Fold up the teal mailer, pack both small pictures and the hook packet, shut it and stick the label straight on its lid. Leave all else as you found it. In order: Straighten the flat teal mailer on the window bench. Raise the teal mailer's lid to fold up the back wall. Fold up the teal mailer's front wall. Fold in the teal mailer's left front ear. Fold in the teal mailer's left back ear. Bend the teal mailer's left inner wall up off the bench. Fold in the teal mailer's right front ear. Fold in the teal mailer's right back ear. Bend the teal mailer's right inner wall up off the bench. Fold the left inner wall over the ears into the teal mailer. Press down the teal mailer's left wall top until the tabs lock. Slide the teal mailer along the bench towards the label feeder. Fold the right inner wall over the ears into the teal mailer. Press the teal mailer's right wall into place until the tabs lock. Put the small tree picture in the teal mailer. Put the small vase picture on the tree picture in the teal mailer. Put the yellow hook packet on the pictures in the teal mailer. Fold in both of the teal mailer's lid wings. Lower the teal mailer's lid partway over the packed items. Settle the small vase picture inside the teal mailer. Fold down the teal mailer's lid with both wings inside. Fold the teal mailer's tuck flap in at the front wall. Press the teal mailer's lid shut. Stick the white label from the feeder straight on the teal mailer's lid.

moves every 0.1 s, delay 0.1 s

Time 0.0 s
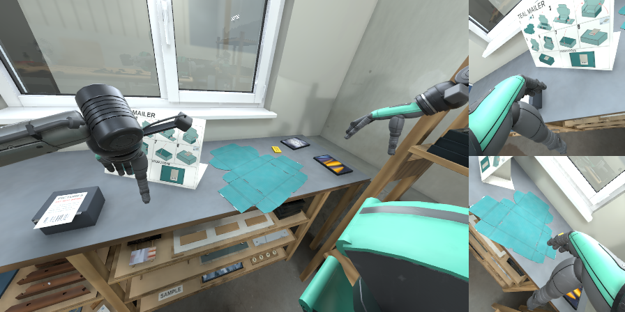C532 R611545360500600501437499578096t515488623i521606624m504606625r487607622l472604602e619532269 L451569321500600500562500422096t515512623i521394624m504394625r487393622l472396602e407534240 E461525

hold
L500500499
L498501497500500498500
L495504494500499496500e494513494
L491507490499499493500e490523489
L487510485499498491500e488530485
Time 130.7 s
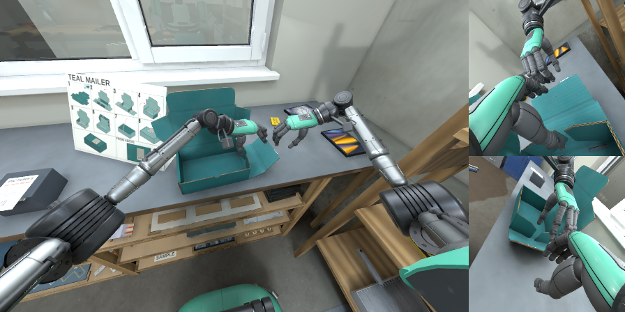C546 R552596365474597501403474501043t515518624i521576625m504576625r488576621l473578609e594571287 L521596359531594514414534461090t515506624i520404627m504400626r487399621l473402605e437571277 E488536

L469482488496500509500e474487501
L470484488496500508500
L481489492497501505500
hold
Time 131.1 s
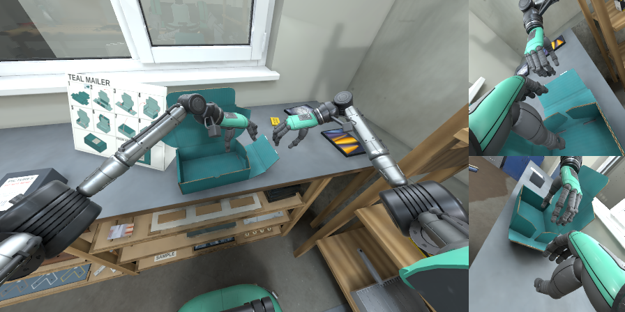C546 R552596365474597501403474501042t515518624i521575626m504576625r488576621l473578609e594571287 L509589354520598510411522460090t515507624i520404627m504400626r487399621l473402605e428566278 E488536

hold
hold
Lt501500500
Lt517495501i501489496m500496499
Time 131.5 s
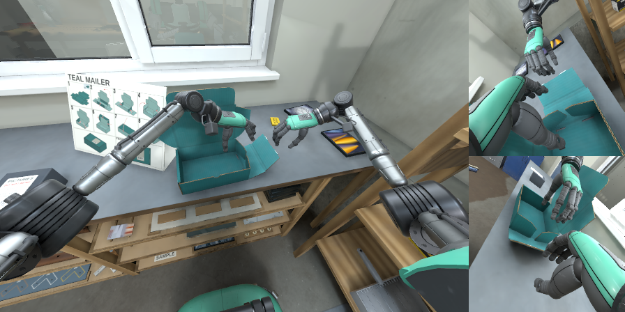C546 R552596365474597501403474501042t515518624i521575626m504576625r488576621l473578609e594571287 L509589354519598509411521460090t515507624i520404627m504400626r487399621l473402605e427565278 E488536

Lt546465496i503473488m500483498r499492499l498496498
Lt557436480i505461478m500466491r498481495l495490494
Lt538416460i505461472m500458482r496467485l491483488
Lt499422455i503478482m500467480r497472485l490478481
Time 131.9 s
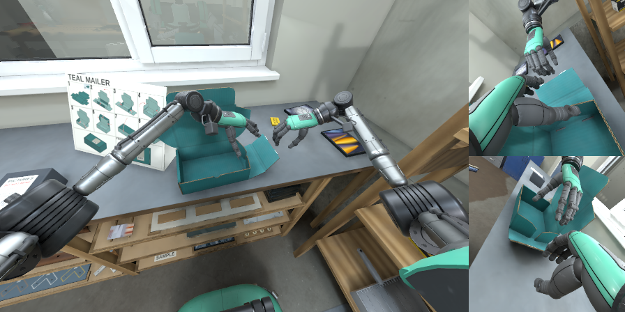C546 R552596365474597501403474501042t515518624i521575626m504576625r488576621l473578609e594571287 L509589354519598509411521461074t570462614i524374613m504373621r486385618l470397603e427565278 E488536

Lm501484488r497478483l492485487
Lt484478486i501497496m501494494r499494495l495491490
Lt491496500i498505505m500506505r500501500
Lt495511508i491535522m499544521r501522514l499503503
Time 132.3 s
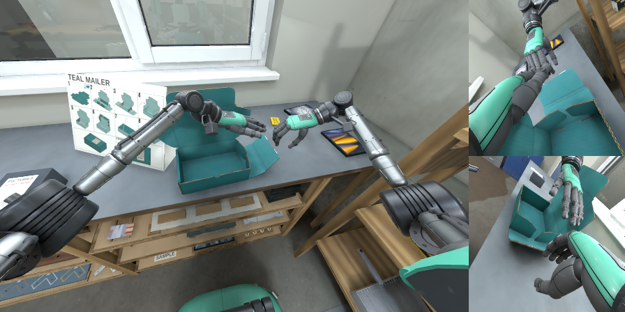C546 R552596365474597501403474501042t515518624i521575626m504576625r488576621l473578609e594571287 L509589354519598509411521461029t561399576i526361602m505349605r483360602l461379588e427565278 E488536

Lt489526512i490569526m500590505r504572512l504536518
Lt479539508i495577515m502594466r506593476l513573505
Lt468545495i499552502m502559454r506571450l517574470
Lt476532495i502527496r503527454l510545458
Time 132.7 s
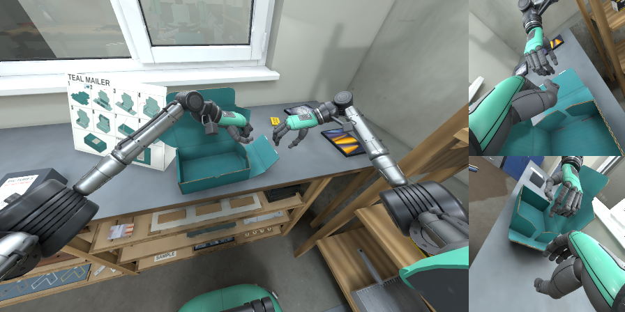C546 R552596365474597501403474501042t515518624i521575626m504576625r488576621l473578609e594571287 L509589354519598509411521461000t542429588i516436628m505450597r488449601l471436601e427565278 E488536

Lt486517495i500504499
Lt494505498i500503499m500501494r500500494
Lt497501498i500503499l501499495
Lt497501509i499490502m500499501r500500499
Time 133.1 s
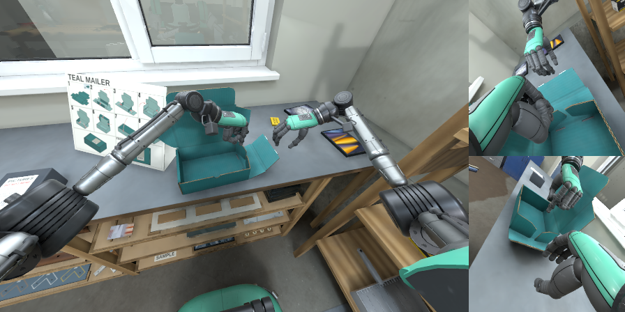C546 R552596365474597501403474501042t515518624i521575626m504576625r488576621l473578609e594571287 L509589354519598509411521461000t524454582i517450625m506457577r490460567l477462563e427565278 E488536

Lt496513530i498457502m499487522r499498515l501500504
Lt496540540i499435492m498453539r497475542l499493528
Lt496570522i501432481m498423529r497438546l494459544
Lt495567498i505460482m499427508r498413519l492421522
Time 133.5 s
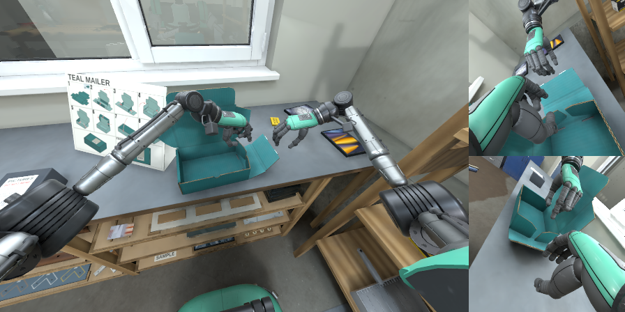C546 R552596365474597501403474501042t515518624i521575626m504576625r488576621l473578609e594571287 L509589354519598509411521461047t519478619i515401625m504430610r488450598l476461580e427565278 E488536

Lt497543485i503484489r500434496l493423494
Lt497518487i504493494m501484493l495454479
Lt500507493r501491495
Lt500502497l500496495
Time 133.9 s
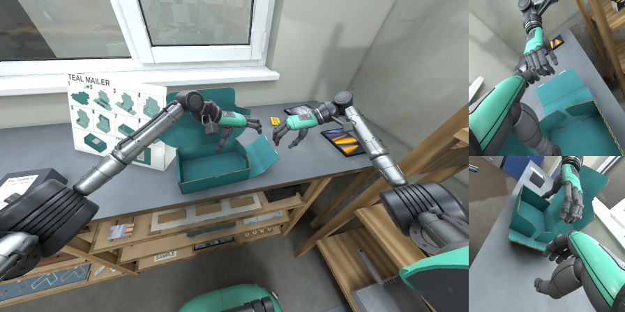C546 R552596365474597501403474501042t515518624i521575626m504576625r488576621l473578609e594571287 L509589354519598509411521461096t515535608i520372609m504370609r487371606l470377586e427565278 E488536

R501501499500501500500 L499502500
R503505495500508500500 L493512499499503502500
R505509491500515500500 L487523499499505503500
R505511489500517500500 L487530499499506502500
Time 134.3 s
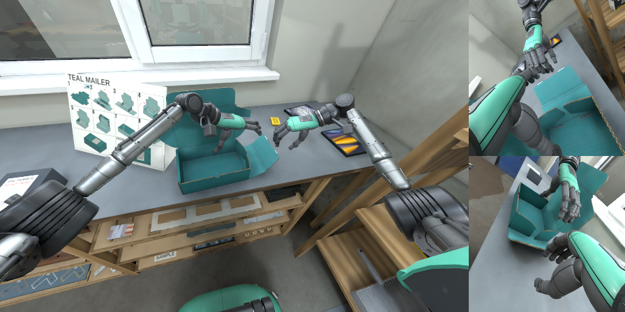C546 R553597364474597502404474508042t515518624i521575626m504576625r488576621l473578609e596572285 L507592353518598507409519463096t515536606i521370607m504370608r488369605l470377585e427566277 E488536

R504511490500516501500e519508472 L490531499500505501500
R500513493500511501500 L494533499
R497513495500507502500 L497533500500501499500
R496509498 L499529500500500498500
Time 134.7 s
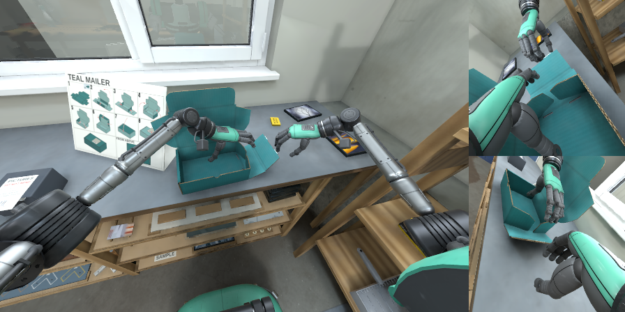C546 R553602361474596507407473526042t515518624i521575626m504576625r488576621l473578609e603576274 L503605353517598506407518468096t515536606i521370607m504370608r488369605l470377585e427570275 E488536

L499523500501500498500
L500513499
L500505499
L500500500
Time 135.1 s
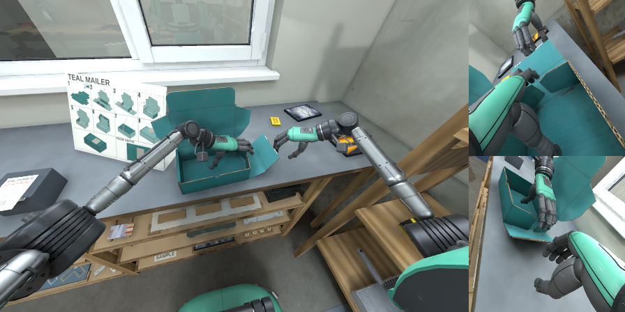C546 R553604361473596508408472528042t515518624i521575626m504576625r488576621l473578609e603577272 L503613353519598507407520468096t515536606i521370607m504370608r488369605l470377585e428574273 E488536

hold
L500500500
L501503498500502499500
L502507495501505498500
L502509496501504498500
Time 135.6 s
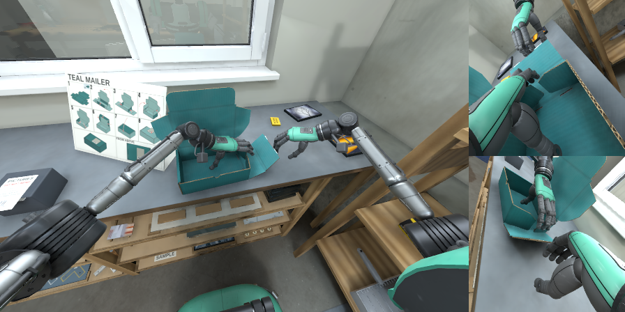C546 R553604361473596508408472528042t515518624i521575626m504576625r488576621l473578609e603577272 L504614353520598506407521470096t515536606i521370607m504370608r488369605l470377585e429574273 E488536

L501510498
L500510500500500499500
L499510499500500499500
L497509499l499498498
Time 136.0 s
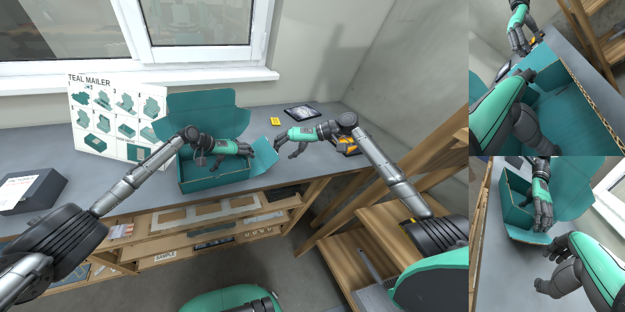C545 R553603361473596508408472528042t515518624i521575626m504576625r488576621l473578609e603577273 L504616352522597507407523473096t515537605i521370607m504370608r488369605l470376584e429576273 E488536

L495507499499500498500t500497504i500503502m500503502r500502502l500501501
L494506499500500497500t501495505m500502501
L493504498500500496500t501488509i500507504m500503502r500505504l501504505
L493504498t501479513i499511506m500505502
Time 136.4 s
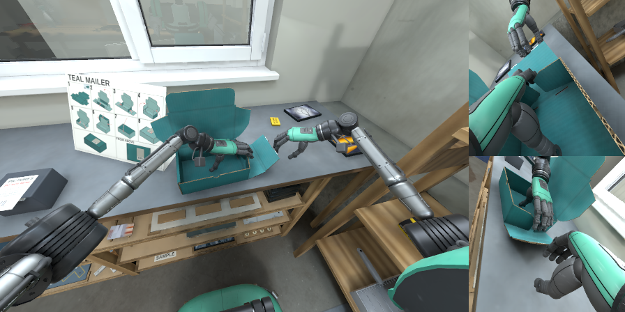C545 R553604361473596508408472528042t515518624i521575626m504576625r488576621l473578609e603577273 L503616352522597508407524473096t515536606i521373609m504372609r488371606l470376585e429576272 E488536

L493504498500500496500t501475514i499512506m500507503r500504503l501503504
L494505498501500495500t501482510i500507503m500504501l500501501
L496505498t500489507i500501501m500501501r500502502l500501501
L497506499t500495504i500497499m500499500r500502502l500501501
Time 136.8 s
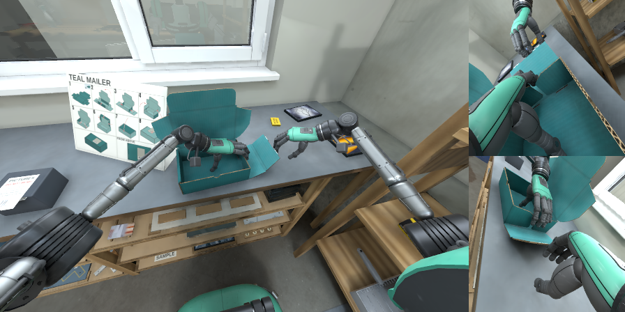C545 R553603361473596508408472528042t515518624i521575626m504576625r488576621l473578609e603577273 L501615352524597508407525473096t515525614i521384615m504378612r488376610l471379588e427576271 E488536

R499501501 L497506499501500495500t500495504i500498500m500499501l500499500
R490500498500498500500 L496506499t500497502i500498500r499503502
R481498496500496500500 L496506498501501495500t500498501m500500501l500500501
R478492496500493499500 L496507499500501496500t501495503i500501501m500502502r500503502l500501501
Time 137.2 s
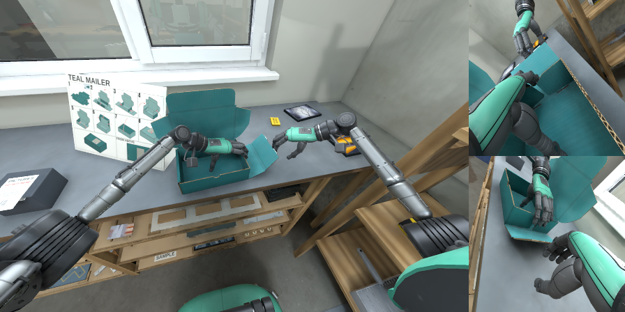C545 R550603360473596508408472526042t515518624i521575626m504576625r488576621l473578609e602577273 L500614351526596509408527473096t514524615i520381614m504377612r488378612l471379589e425577270 E488536

R479486497500492498500 Lt501492504i500504503m500504503r500504503
R481482498500492497500 Lt501491505i500505503m500504503
R481483497499492498500i501501499 L498508499500500495500t501490504m500503502e497504495
R484487498499492500500 L495505498502499490500t500493503r500502501
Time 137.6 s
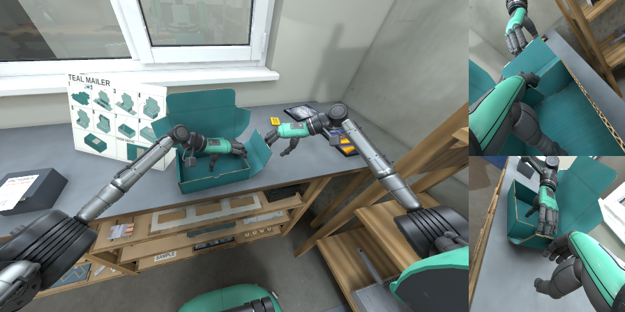C545 R542598358476597505405475516042t515518624i521575626m504576625r488576621l473578609e600577277 L499613351527596509408528474096t515523617i520384617m504380616r488381615l471380589e425577270 E488536

R488494499500492501500 L491502498504499484500t501495502i501500500
R493498500500495501500i500501500 L489502497505499481500t501495503i500500501m500501501r500502501
R497500501 L488503497505499482500t501494503i500501501
Ri500500501 L490507498503498487500t501493503i500503502m500502502
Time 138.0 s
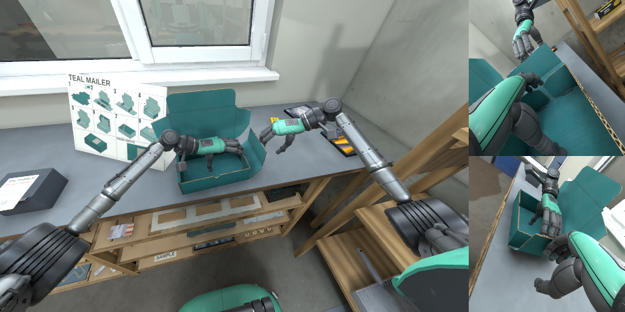C545 R538595357474597502404474508043t515518624i521576625m504575625r488576621l473578609e597576281 L497610350542590514414544474096t514519618i521385617m504382617r488383616l471380589e421580266 E488536

L494511500501498493500t501493503i500504502m500503502r500501501
L497513500500498497500t501493502i500504502m500503502r500501501
Rm501500500 L498514500t500492502i500504502m500503501r500502501
L500514500499499497500t500492502i500504502m500503501r500503501
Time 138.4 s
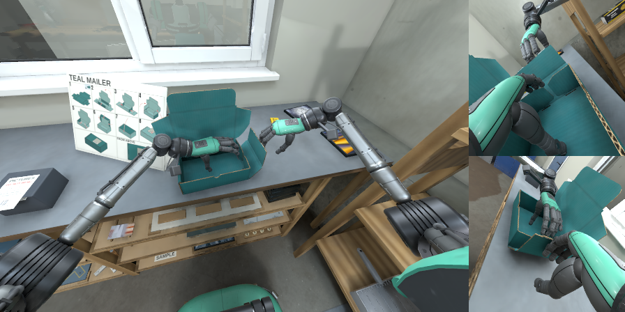C545 R538595357474597502404474508043t515518624i521576626m504575625r488576621l473578609e597576281 L494609351546587517417549472096t515512621i521389620m504385619r488385617l471380589e419583262 E488536

Lt500491503i500504502m500503502
Lt499491503i500504502m500503502
Lt499489503i500504502m500503502
Lt499487502i500505501m500504501
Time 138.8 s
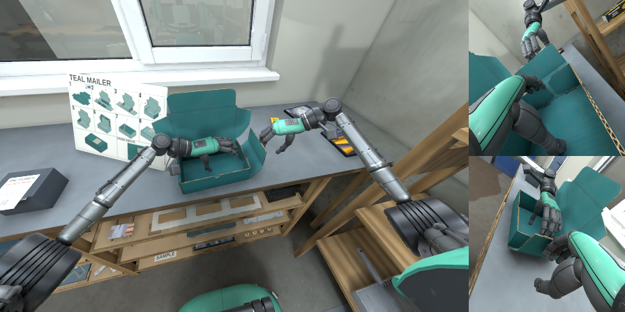C545 R538595357474597502404474508042t515518624i521576626m504575625r488576621l473578609e597576281 L493610351545588516417548471096t516509622i521394622m504388621r488387618l471380589e419583262 E488536

Lt500486502i500505501m500504501r500501501
R500502502 Lt500483503i500510504m500508504
R501502503m499500500 Lt500485503i500509504m500508504r500501501
Lt500488502i500508503m500507503r500502501
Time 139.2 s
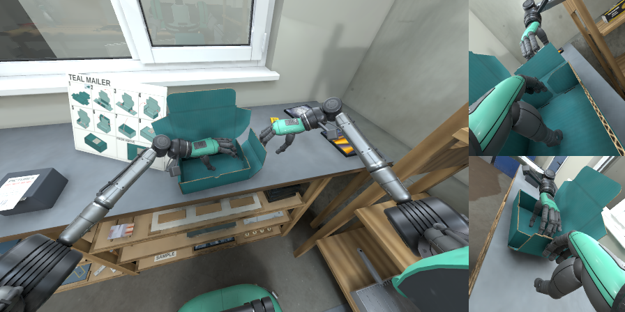C545 R538595357474597502404474508042t515518624i521576626m505575625r488576621l473578609e597576281 L494611350546587516418549471078t515492625i520402626m504395624r488388618l471380589e419583262 E488536

Lt500490502i500508502m500506502r500503501
Lt500526497i501491498m500499500r500509503l501517514
Rm500501501 Lt500534496
L501505499t500539493
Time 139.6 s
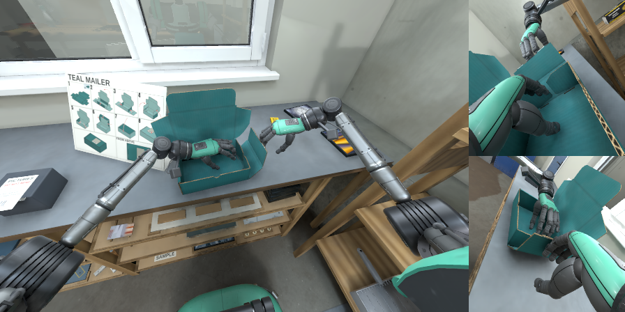C545 R538596358474597502404474508042t515518624i521576626m504575625r488576621l473578609e597576281 L494611350548586517419551472067t515484627i521404627m504400626r488394621l471388597e420584261 E488536

L498508499500500500500t501537491l501506504
Lt501534490
Lt501531489
Rm500500499 L498514499t501527489
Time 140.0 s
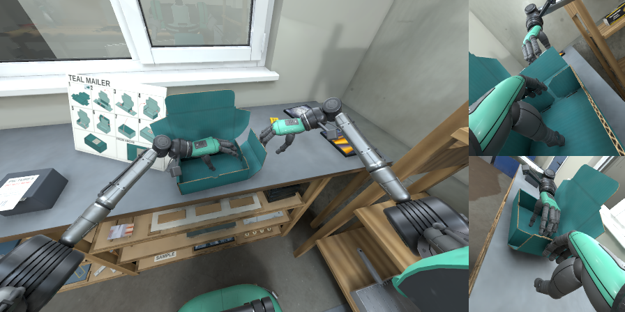C545 R538596358474597502404474508043t515518624i521576626m504576626r488576621l473578609e596576281 L495609351548586517419551472091t515505625i521398625m504398625r488397622l472399604e420584262 E488536

hold
Rm501500499 Lt501519492
Lt500513494
Lt502509496
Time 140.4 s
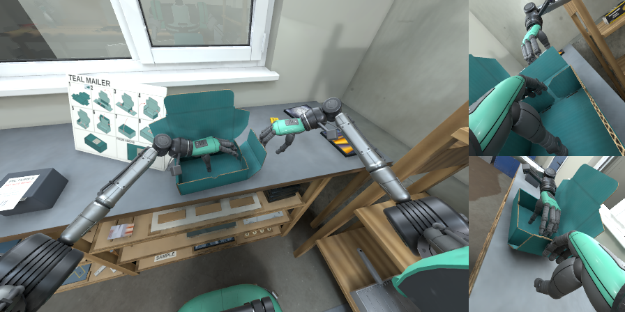C545 R538596358474597502404474508043t515518624i521576626m504575625r488576621l473578609e596576281 L494609351546587517418549472096t515520620i521398625m504398625r488397622l472399604e419583262 E488536

Lt502504498
Lt502499501
Lt502496502
Rm499500501 Lt502494503
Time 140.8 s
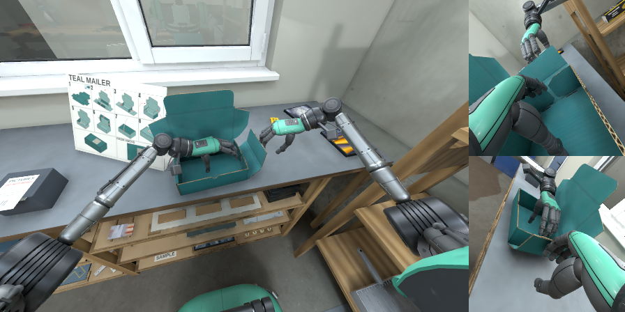C545 R538596358474597502404474508042t515518624i521576626m505575625r488576621l473578609e596576281 L494609351545588517417548471096t515522619i521398625m504398625r488397622l472399604e419583262 E488536

Lt502491504
Lt502490504
Lt501488505
Lt501486505
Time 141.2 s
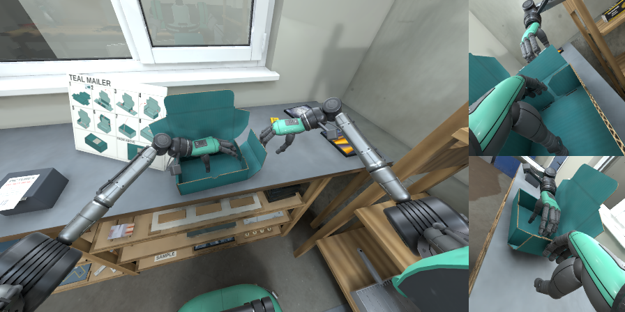C545 R538596358474597502404474508042t515518624i521576626m504575626r488576621l473578609e597576281 L494610351545588516417548471096t516519620i521398625m504398625r488397622l472399604e419583262 E488536

Lt503485505
Lt501484504
Lt501486504
Lt500489503
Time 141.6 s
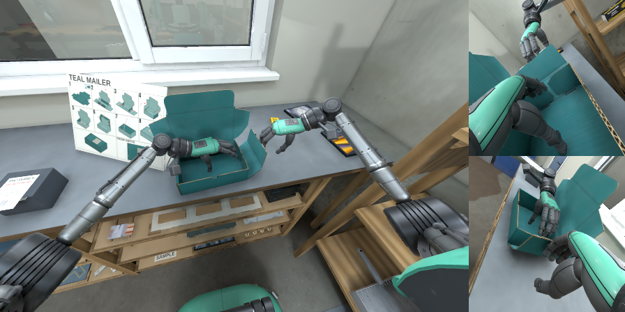C545 R538596358474597502404474508042t515518624i521576626m504575626r488576621l473578609e597576281 L494610350545588516417548471096t516511622i521398625m504398625r488397622l472399604e419583262 E488536

Lt500494502
Lt499498500
Lt499503499
Lt499505499
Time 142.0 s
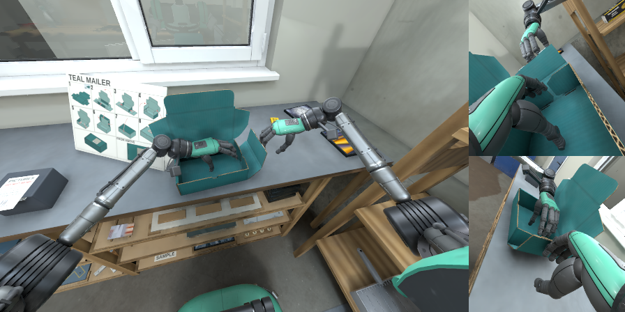C545 R538596358474597502404474508042t515518624i521576626m504575626r488576621l473578609e597576281 L494610350546587517418549471093t515507622i521398625m504398625r488397622l472399604e419583262 E488536

hold
hold
hold
Lt500503499
hold
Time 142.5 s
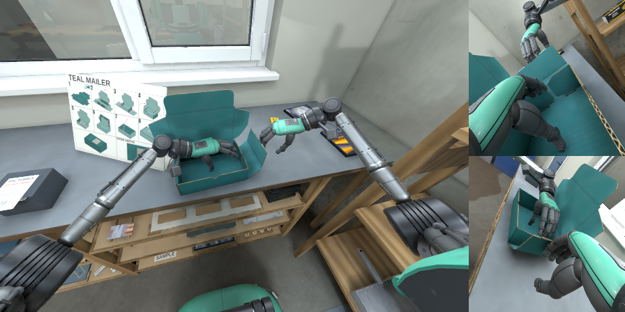C545 R538596358474597502404474508042t515518624i521575626m504575626r488576621l473578609e597576281 L494610350546587517418549471096t515509622i521398625m504398625r488397622l472399604e419583262 E488536

hold
L497511499500499499500
Ri499500499 L494510499500498500500t500499500i500503500m500503500r500502500
L494511499500497499500t500497503i500503501m500501500r500503500l500502501
R498501501500499500500 L495511499500497499500t500497502i500505501m500502500
R495500500500497501500 L495512499499498499500t499497502m500501500r500502500l500502501
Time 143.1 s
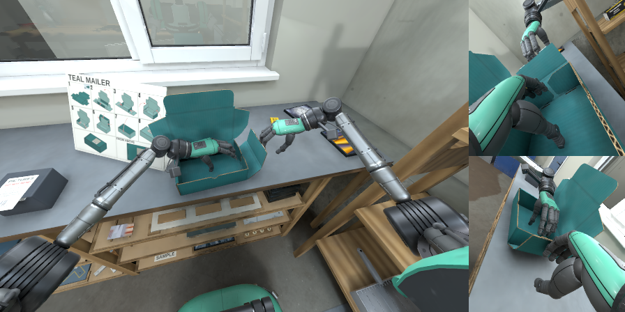C545 R538596358474597502404474508042t515518624i521575625m504575626r488576621l473578609e596576281 L493610350545588518418548469089t516504624i521400625m504400625r488399622l472399604e418583261 E488536

R491499500500494503500i501500501 L497514499499498499500t500503499i500501499m500503500r500502500l500497498
R489498501500492503500 L497514500500497498500t500503499i500502499m500505500r500505500l500501500
R488498501500491503500m501501499 L497515500500495499500t500501498i500503499m500505500l500503502
R489498501500491503500 L496516500500491499500t500497499i500505500m500505500r500505500l500503502
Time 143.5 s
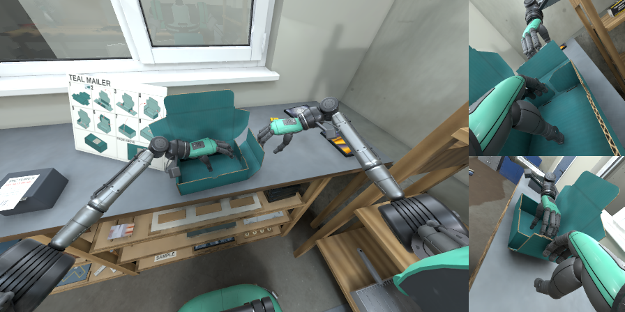C545 R535595357471596501404471501042t515518624i521575626m504575626r488576621l473578609e594576283 L491610350543588519419547466081t515500626i521404625m504403625r488402622l472399604e416583260 E488536

R488499500499491503500 L497517501500487499500t499497498i500506500m500505500r500505500
R489501500499492503500 L498517501500485499500t499501499i500506500m500505500r500505500l500503502
R489503500499493504500 L498516501499484500500t499499499i500506500m500505500r500505500l500508503
R490504500499494504500 L498515501499484500500t500501500i500505500m500505500r500505500l500509503
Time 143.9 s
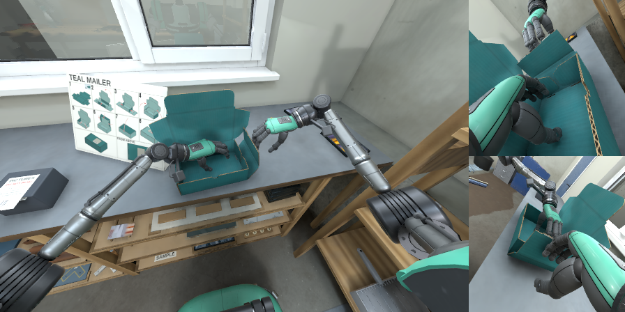C545 R531594357467594496406467490042t515518624i521575626m504575625r488576621l473578609e590576287 L489612351538589525425545452064t515490624i521411625m504409625r488409622l472403606e413585256 E488536

R489504500499494504500m500501501 L498514500499484500500t500499500i500506500m500505500r499505500l500508502
R489504500499494504500 L498513500500484500500i500505500m499505500r499505500l500507501
R488505499499494505500 L498513499500484500500t500502501i500505500m499505500r500505500l500506500
R485507498499494505500 L498512499499485500500i500504500m500505500r500505500l500505500
